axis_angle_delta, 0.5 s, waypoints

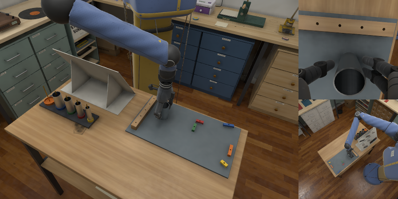R 631 -176 50, 0 0 -100, -73 69 0, 63, tips 0 -44 170, 15 42 171, -15 42 171. Base. Camera 1317 -474 853, -68 22 -70, 28 96 3

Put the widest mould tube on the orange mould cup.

position: 0.0 0.0 0.0; rotation: 0.55 -0.83 -0.13 0.1; gripper: 5.2; thumb: 0.0 0.6 -0.8; index: 0.0 -0.6 -0.8; middle: 0.0 -0.6 -0.8
